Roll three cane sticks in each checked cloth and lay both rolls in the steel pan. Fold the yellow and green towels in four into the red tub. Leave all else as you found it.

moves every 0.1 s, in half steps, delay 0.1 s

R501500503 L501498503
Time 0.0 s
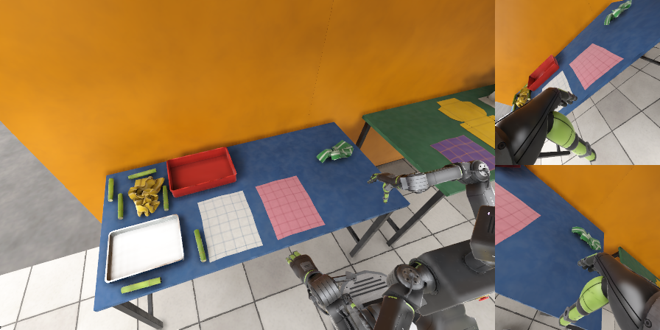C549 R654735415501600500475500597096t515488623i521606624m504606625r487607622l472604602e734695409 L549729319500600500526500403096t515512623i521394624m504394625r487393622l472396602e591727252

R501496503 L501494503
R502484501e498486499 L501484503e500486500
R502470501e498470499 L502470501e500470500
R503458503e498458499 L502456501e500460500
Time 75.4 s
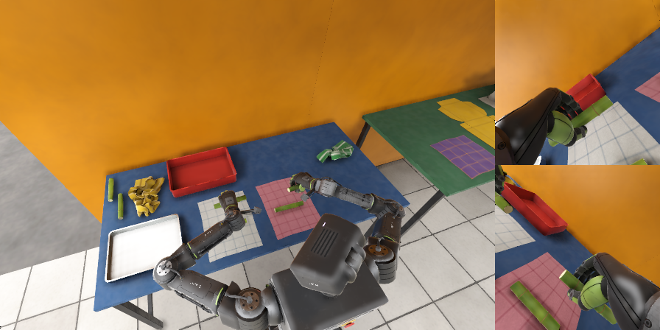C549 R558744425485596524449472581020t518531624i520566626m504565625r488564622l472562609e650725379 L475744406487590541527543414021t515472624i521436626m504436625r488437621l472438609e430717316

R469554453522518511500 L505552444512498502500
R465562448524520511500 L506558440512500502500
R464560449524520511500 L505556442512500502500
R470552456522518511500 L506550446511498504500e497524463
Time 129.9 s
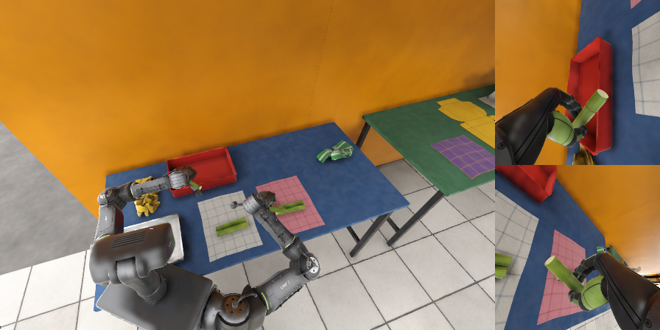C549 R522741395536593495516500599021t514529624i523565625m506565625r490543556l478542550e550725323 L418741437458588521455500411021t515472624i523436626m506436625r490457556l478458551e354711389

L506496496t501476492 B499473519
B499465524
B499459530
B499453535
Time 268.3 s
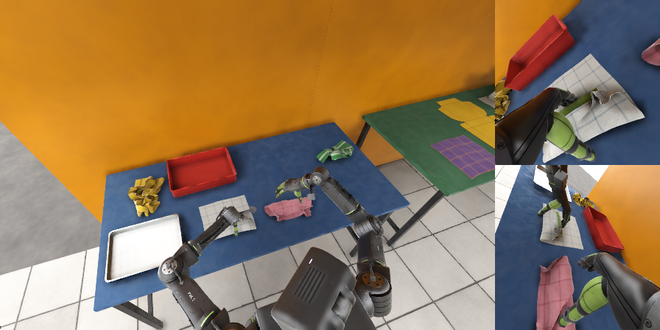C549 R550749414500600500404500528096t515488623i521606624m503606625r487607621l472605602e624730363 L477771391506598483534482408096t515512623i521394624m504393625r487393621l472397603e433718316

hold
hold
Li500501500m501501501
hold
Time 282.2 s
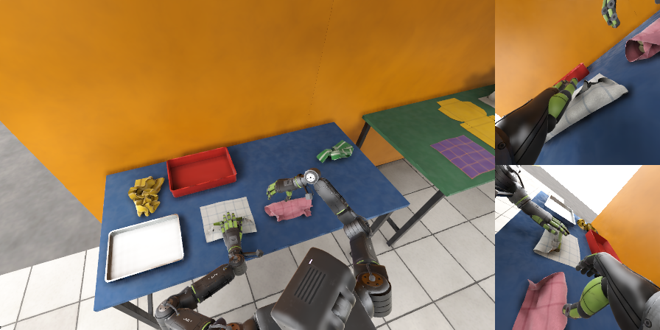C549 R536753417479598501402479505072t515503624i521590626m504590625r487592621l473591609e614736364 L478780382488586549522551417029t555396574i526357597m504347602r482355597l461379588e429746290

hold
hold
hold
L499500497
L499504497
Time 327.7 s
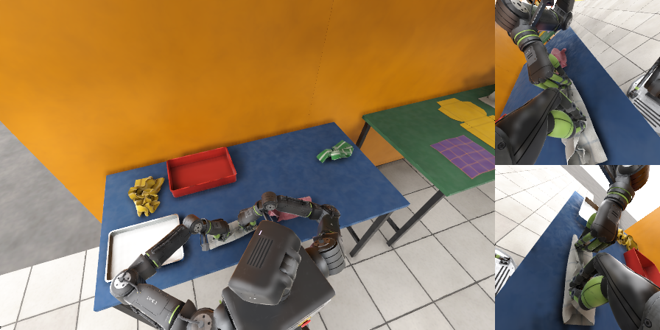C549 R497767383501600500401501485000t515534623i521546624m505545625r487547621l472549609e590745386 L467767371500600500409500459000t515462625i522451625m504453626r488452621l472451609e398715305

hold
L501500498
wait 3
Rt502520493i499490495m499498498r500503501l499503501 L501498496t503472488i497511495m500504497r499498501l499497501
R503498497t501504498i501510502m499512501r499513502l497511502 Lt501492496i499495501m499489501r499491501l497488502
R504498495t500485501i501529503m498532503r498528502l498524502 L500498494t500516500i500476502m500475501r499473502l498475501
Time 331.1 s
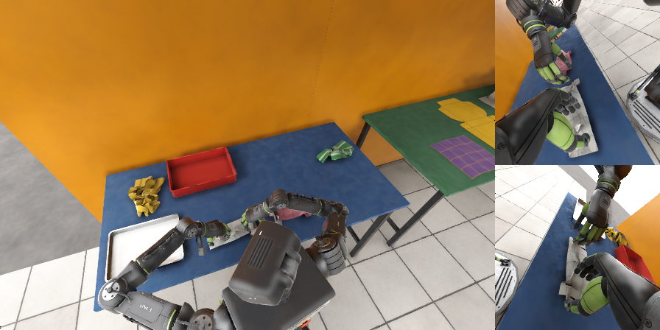C549 R506755380500600500400500495052t515513625i521581626m504580625r487580621l472583609e597739387 L464755364500600500413500451052t515487624i521419626m504420625r487419621l472417609e394710297

R508480514500506500500 L495478507500494500500
R504484512500504500500 L496482505500494500500
R503488508 L497488501
R501494503500502500500 L498494499
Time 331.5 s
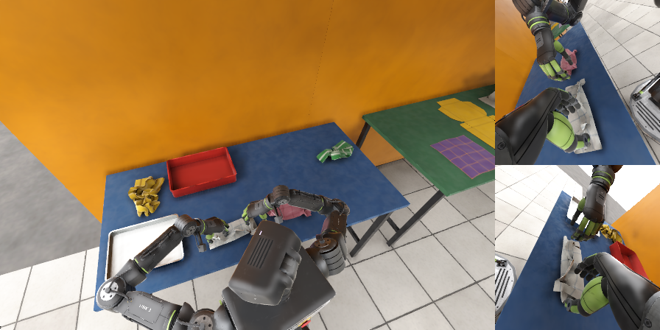C549 R507751383500600500400500499052t515513625i521581626m504580625r487580621l472583609e598736388 L463751365500600500415500447052t515487624i521419626m504420625r487419621l472417609e394708297

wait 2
L501498498
R501498498
hold
R506496502502504501500t500488500i500511500m500512501r500512500l501507500 L501498503500496500500t500512500i500489500m500488500r500488500l500489498
R513496510502510501500t500478499i500523499m500524500r500522500l500520494 L503496510501488498500t500520501i500478500m500477500r500479500l500480494e499490502
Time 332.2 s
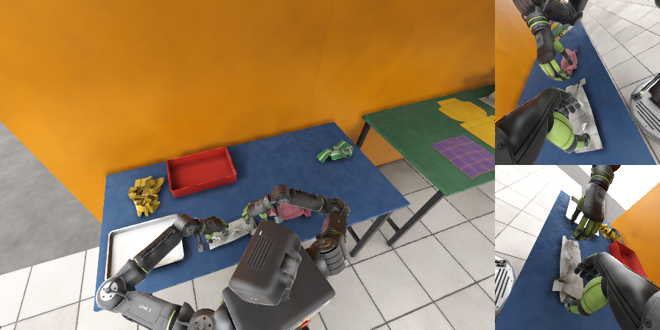C549 R507751384500600500400500500053t515513625i521581626m504581625r487581621l472583609e598736388 L463751366500600500416500446052t515487624i521419626m504420625r487419621l472417609e394708297

R525496518500518500500t500477498i500523498m500523500r500524500l500519493e534482490 L504494517501480498500t500521500i500479500m500476500r500476500l500481493
R535494526500526500500t500484498m500515499l500513494 L503492525500472500500t500516498
R542492531499532502500 L505492530500466500500i500494498
R543496532499534502500r500502500l500502499 L505494530502464501500
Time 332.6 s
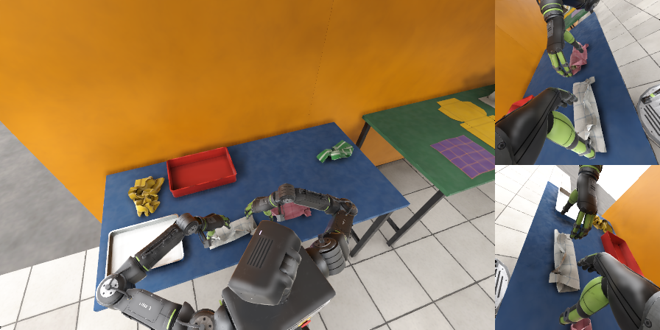C549 R513750389500600500401500516096t515489623i521605624m504605625r487606622l472603603e605732386 L463750370501600500426500433096t515510624i521397625m504395626r487394622l473399604e394705299

R543496532500534500500 L505494530502466501500
R542496529501532498500 L506496528500466500500
R542496529500532500500 L506498528500464500500
R542498529500532500500 L506498528500464500500
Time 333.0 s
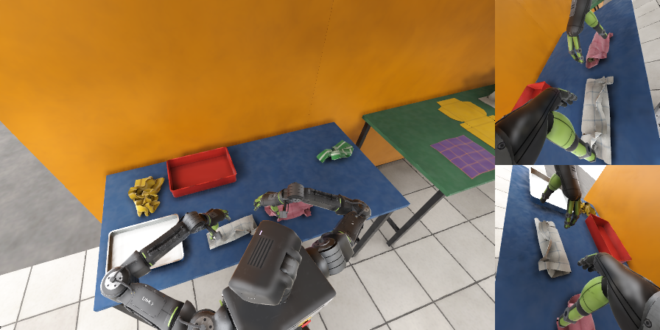C549 R522749396499600500408499540096t515487623i521605624m504606625r487607622l472604602e615727381 L465749377500600500447500415096t515512623i521394624m504394626r487393622l473399604e396704304

R542498529500534500500 L507498526500466500500
R543498527500534500500 L507498526502466501500
R543498527500532500500 L510500525502464501500
R542500525500532500500 L510502525500464500500
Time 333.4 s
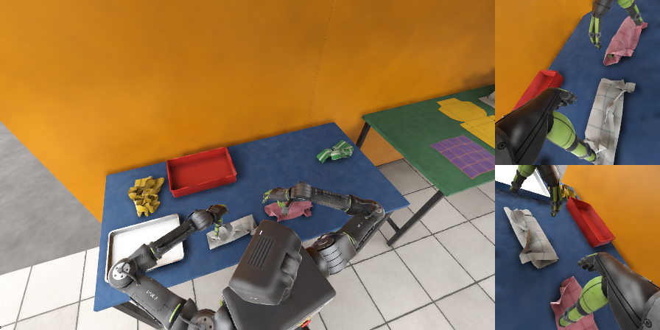C549 R532749403499600500421499562096t515487623i521605624m504606625r487607622l472604602e624719375 L466750384500600500471500404096t515512623i521394624m504394626r487393622l473399604e400704310

R542502525500534500500 L510504525500466500500e524496537
R542506525500532500500 L510506525500466500500e526496538
R542506525501532498500 L510508523500464500500e527500536
R543506523500532500500 L510512523500464500500
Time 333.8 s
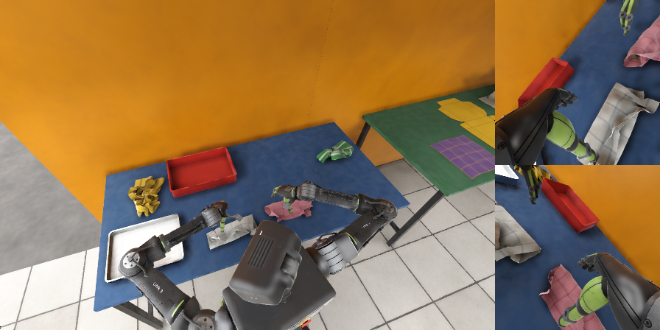C549 R542751409499600500441499581096t515487623i521605624m504606625r487607622l472604602e631707369 L469752390500600500501500400096t515512623i521394624m504394626r487393622l473399604e406704321

R542506525500534500500 L510510523502466501500
R543510523498534499500 L511516521500466500500
R540508520500530500500 L514514520500468500500
R534508518501526498500 L511512517502472501500
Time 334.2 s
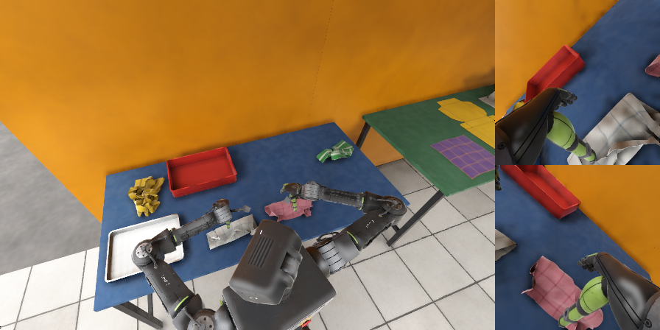C549 R552753415499600500463500593096t515487623i521605624m504606625r487607622l472604602e633697365 L471755396500600500526500403096t515512623i521394624m504394626r487393622l473399604e414706329

R527506513501522498500 L508510512502478501500
R520504508500516500500 L505506508500484500500
R513502505500510500500 L503504503500490500500
hold
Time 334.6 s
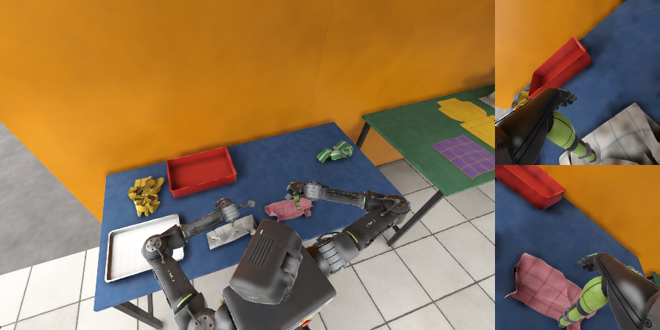C549 R556754417499600500474500597096t515487623i521605624m504606625r487607622l472604602e633695365 L473757398500600500538500408096t515512623i521394624m504394626r487393622l473399604e418707332

hold
L501498498500500500500
hold
hold
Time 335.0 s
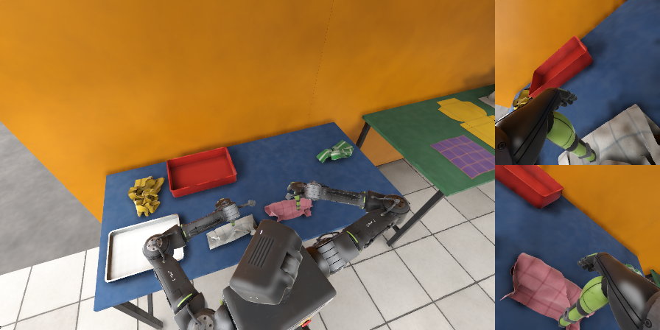C549 R557755418500600500475500597096t515487623i521605624m504606625r487607622l472604602e633695364 L473757398500600500539500408096t515512623i521394624m504394626r487393622l473399604e419707333

hold
hold
R497498497
hold
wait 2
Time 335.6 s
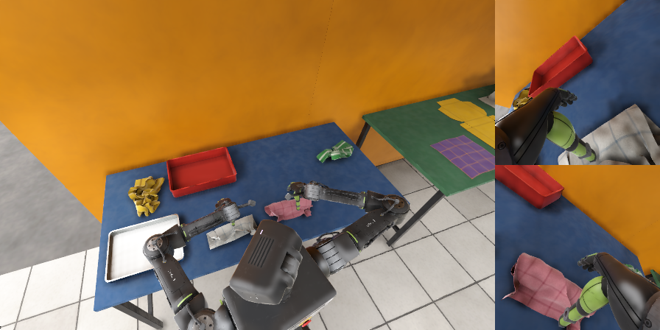C549 R556755417499600500475500597096t515487623i521605624m504606625r487607622l472604602e633695365 L473757398500600500539500408096t515512623i521394624m504394626r487393622l473399604e419707333

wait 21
R498498499t500510501i500490501m500495500r500489500l500493504 L496502499
R495502502 L496508500
R491506507t500508501m500495500r500496500l500497502 L495514502
R488510508m500495500r500498500l500497501 L492520503e500504500
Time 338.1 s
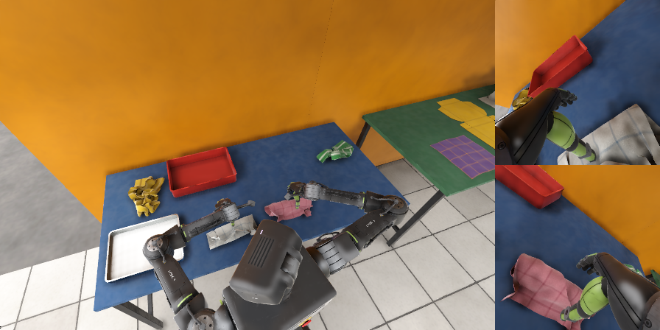C549 R556756418499600500475500597086t515497624i521596625m504601625r487597622l472598605e633699366 L472759399500600500539500408096t515512623i521394624m504394626r487393622l473399604e418709332

R490510509t500502500m500499500 L492522503
R491510507t500501500m500496500 L494520500
R492512505 L497520497
R492516503 L498520493
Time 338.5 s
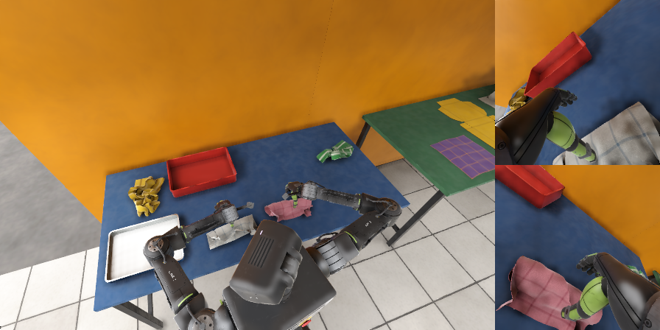C549 R554758420499600500475500597083t515498624i521595625m504598625r487597622l473593608e632705368 L471763400500600500539500408096t515512623i521394624m504394626r487393622l473399604e418710332

R495516502501500498500 L504514484
R496516500 L509506478
R499516497 L508500475
R500516496 L508500473
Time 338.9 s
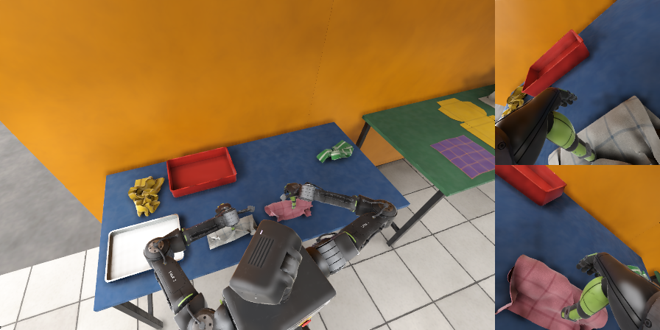C549 R553763421500600500475500597083t515498624i521595625m504596625r487597622l473593608e630710369 L473766396500600500539500408096t515512623i521394624m504394626r487393622l473399604e418712331

R500516494 L508502473
R500516494 L510504474
R501516492 L509506476
R501516492 L509508476e498502499
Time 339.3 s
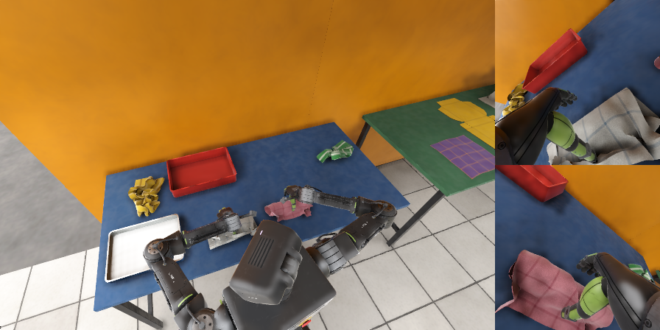C549 R553766421500600500475500597083t515498624i521595625m504596625r487597622l473593608e631711369 L474767391500600500539500408096t515512623i521394624m504394626r487393622l473399604e417713331

R501514492 L509508476501500498500e500500500
R502514490 L509508478
R501516492 L506512479
R500518496 L505514481
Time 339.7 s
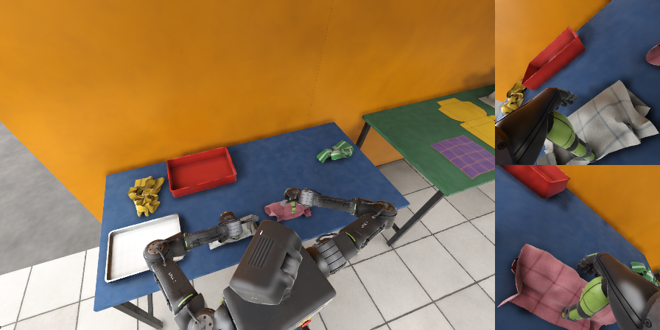C549 R554771419500600500475500597083t515498624i521595625m504596625r487597622l473593608e631711368 L477770386500600500539500408096t515512623i521394624m504394626r487393622l473399604e417715330

R499516497 L505514487
R499510497 L503516493
R499508497 L500512496
R499506497 L500508496
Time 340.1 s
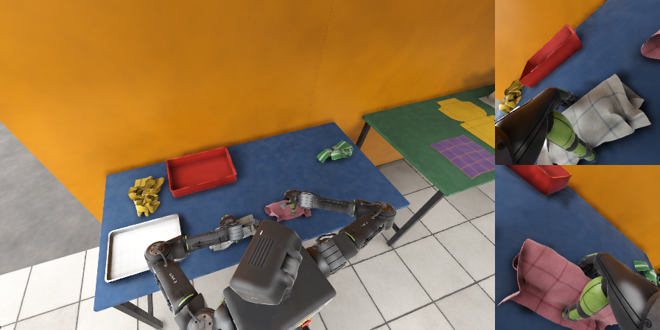C549 R554774419500600500475500597083t515498624i521595625m504596625r487597622l473593608e631712368 L477774385500600500539500408096t515512623i521394624m504394626r487393622l473399604e417717330

hold
hold
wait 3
L498498499
hold
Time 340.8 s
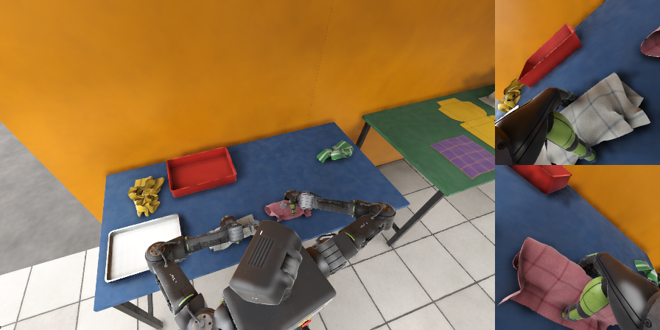C549 R554775419500600500475500597083t515498624i521595625m504596625r487597622l473593608e631713368 L477774385500600500539500408096t515512623i521394624m504394626r487393622l473399604e417717330

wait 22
Rt500502500i500498500m500499500l499501500 Lt500497501i500502501m500501500r500501500l499499500
Rt500506500i500493500m500495500r500496500l500494502 Lt500491502i500510502m500504500r500505500l499505503
L499498497t500491501
Rt500505500i500493500m500495500r500496500l500496501 Li500507501m500504500r500505500l500503502
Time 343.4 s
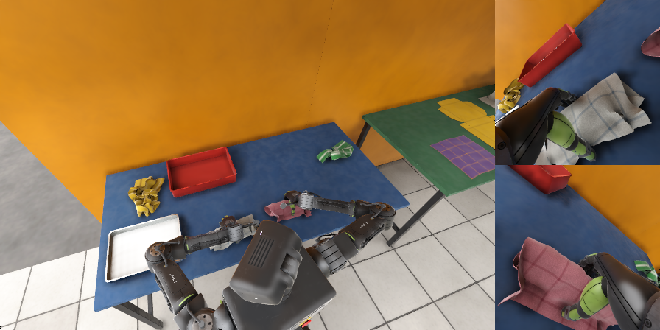C549 R554775419500600500475500597076t515501624i521591625m504594625r487595622l472591609e631713368 L477774385500600500539500408094t515507624i521400626m504396626r487396622l472401605e417717330

Rt500505500i500493500m500495500r500496500l500496500 Lt500496500i500504500m500504500r500505500l500502501
Rt500505500i500494500m500495500r500496500l500496500 Lt500496500i500504500m500504500r500505500l501503501
Rt500505500i500494500m500495500r500496500l500496500 Lt500495500m500504500r500505500l500505502
Rt500505500i500494500m500495500r500496500l500496500 Lt500495500i500504500m500504500r500505500
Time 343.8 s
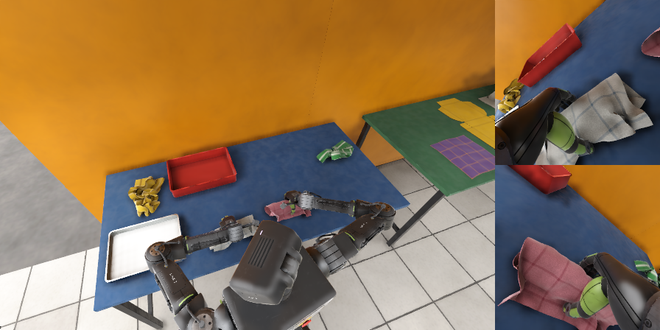C549 R554775419500600500475500597065t515506624i521584625m504588625r487590622l473585609e631713368 L477774385500600500539500408085t515502624i521404626m504401626r487402622l472405607e417717330

Rt500505500i500495500m500495500r500495500l500496500 Lt500495500i500505500m500504500r500505500l500507502
Rt500505500i500495500m500495500r500495500l500496500 Lt500494500m500505500r500505500l500508501
Ri500495500m500495500r500495500l500496500 Lt500498500i500501500r500505500
Rt500505500m500495500r500495500l500496500 Lm500505500r500505500l500505500
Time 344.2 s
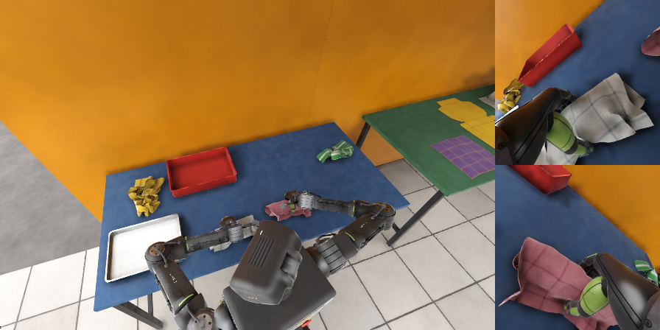C549 R554775419500600500475500597057t515510624i521580625m504582625r487585622l473580609e631713368 L477774385500600500539500408082t515502624i521405625m504405626r487407622l472412609e417718330

Rm500495500r500495500l500496500 Lr500505500l500506500
Rt500501500i499500500m500495500r500495500l500496500 Lm500505500r500505500l500506500
Rm500495500r500495500l500496500 Lr500505500l501507500
Rm500495500r500495500l500496500 Lt498496501m500505500r500505500l501507501
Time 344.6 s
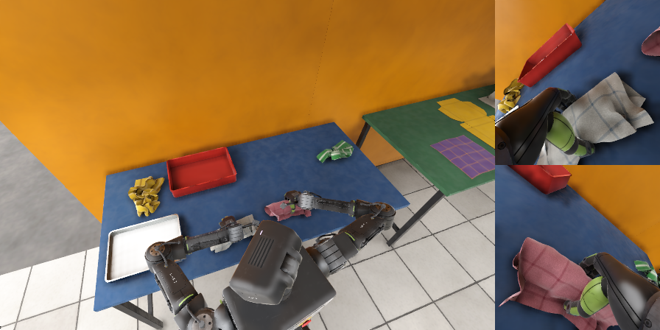C549 R554775419500600500475500597055t516509624i521579625m504579626r487579622l473575609e631713368 L477774385500600500539500408082t517504624i521405625m503408626r487410621l472417609e417717330

Rt499502500m500494500r500495500l500496500 Lt498496501r500505500l501502501
Rt499502500i501500500r500494500l500495500 Lt498496501m501505500r501500500
Rt499502500m500494499r500494499l500495500 Lt498496501m501505500
Rt499502500m500493499r500494499l500495500 Ll500499500
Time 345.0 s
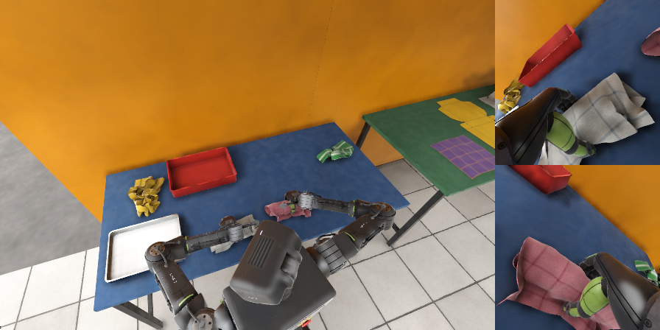C549 R554775419500600500475500597056t516506624i521579625m504575626r487575622l472570610e631713368 L477774385500600500539500408084t517506624i521405625m504409626r487411621l472418609e417717330

Rm500493499r500494499l500495500 Lt498497500i500502500m500500499l500498500
Rt499503500r500494500l500494500 Lt498488502i499506501m500502500r500501500l500493500
R499498497t499503500m501493499l501494500 Lt499479502i499510501m500505499r500502500
Rr501494500l501493500 Lt499473501i499512501m500508499r500503500
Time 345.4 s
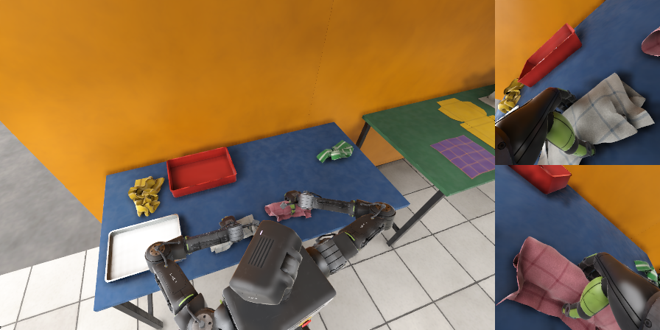C549 R554775419500600500475500597058t516503624i521579625m503572626r487571622l472565610e631713368 L477774385500600500539500408082t516504624i521407625m504408626r488410621l472413610e417717330

Rm501493499r501493499l501493499
Rt498504500l501492499
Rt497504500m500493499r500493499l501492499
Rt497504500m500493499l501498499
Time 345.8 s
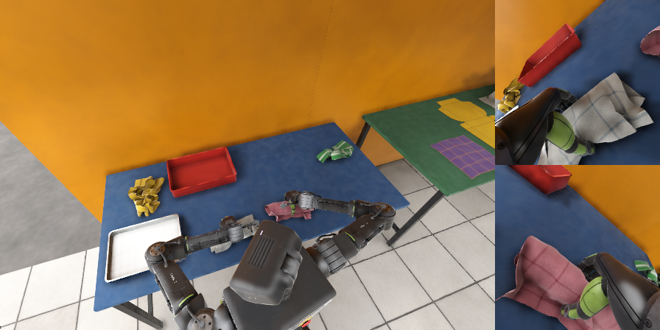C549 R554775419500600500475500597058t518501624i521579625m504569626r487567622l472560610e631713368 L477774385500600500539500408081t516503624i521407625m503408625r488410621l472411609e417717330

Rm500493499r500494500
Rt496508501i500498500m500497499r501502499l501511499
Rt497517500i499494499m500495497
Rt498526500i499490499m501493497
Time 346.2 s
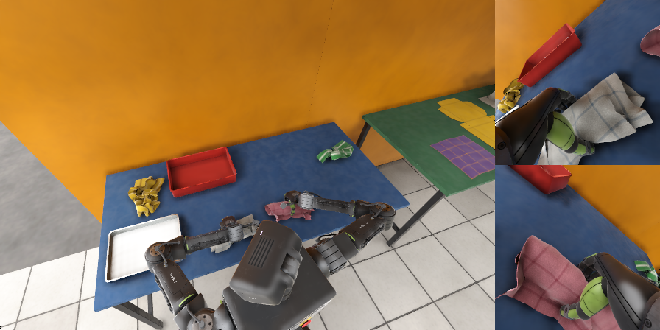C549 R554774419500600500475500597059t519500624i521579625m504568627r487565623l472560609e631713368 L477774385500600500539500408081t517503624i521407625m503408625r488410621l472411609e417717330

Rt499527499i500490499m501491497r500499499
Rt499527498i500492499m501488497r500497499l500499500
Rl500499500 L499500497
hold
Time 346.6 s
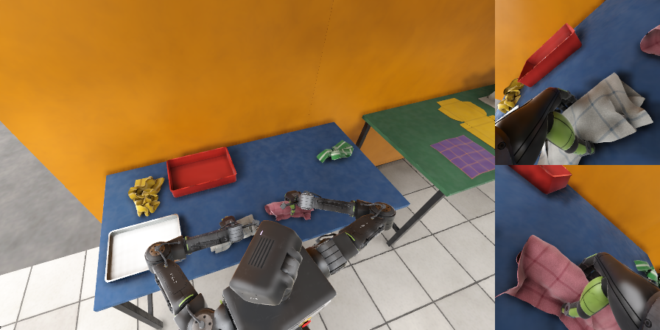C549 R554775419500600500475500597054t518503625i521574625m504570627r488569622l472569609e631713368 L477774385500600500539500408081t517503624i521407625m503408625r488410621l472411609e417717330

R499498497i500492499m501487496l500499500
R499498497t499526498
Rt499526497i500490498m500487496
Rt499525497i500489498m500486496 L498502499
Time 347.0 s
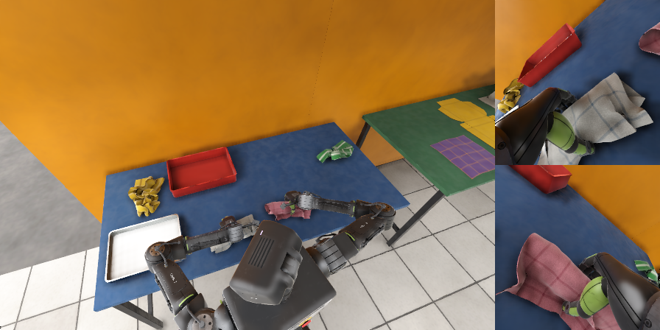C549 R554775419500600500475500597049t518507624i521574625m504568627r488569622l472568609e631713368 L477774385500600500539500408081t517503624i521407625m503408625r487410621l472411609e417717330

hold
Rt499525497
Ri500489498
Rt499526497
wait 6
L499500497
R498494499 L499498497
R498492499 L499496497
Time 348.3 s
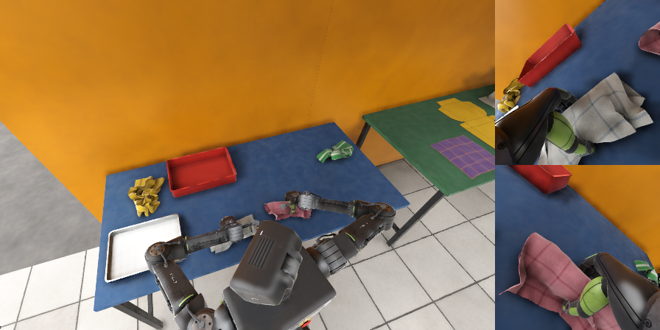C549 R554775419500600500475500597047t518508624i521573625m504567627r488568621l472568609e631713368 L477774385500600500539500408081t517503624i521407625m503408625r487410621l472411609e417718330

R499490497 L499492497
R499488497 L499490497
R499488497 L499488497
R501488498i500488498m501487496 L501488498
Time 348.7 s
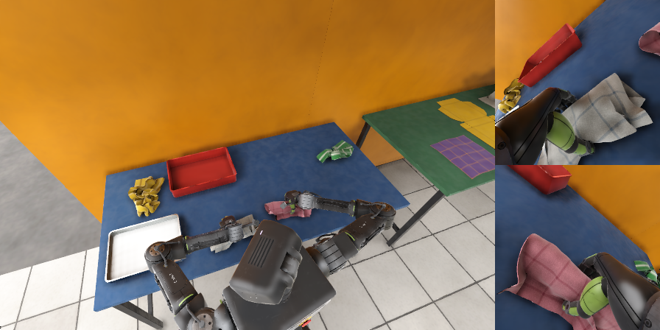C549 R553774419500600500475500597047t518508624i521573625m503567627r488567621l472568609e631712368 L477773385500600500539500408081t516503624i521407625m503408625r487410621l472411609e417717330

R501488498 L501490498
R499486497 L501490498
R499488497 L499488497
R499488497 L499488497
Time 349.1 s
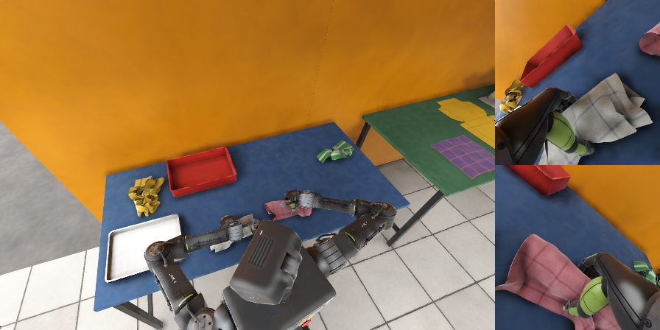C549 R554772419500600500475500597047t518508624i521573625m504566627r488567621l472568609e631711368 L477772385500600500539500408081t516503624i521407625m503408625r487410621l472411609e417716330

R499488497 L499488497
R501488498 L501488498
R501490498 L499490497
R499490497 L499492497
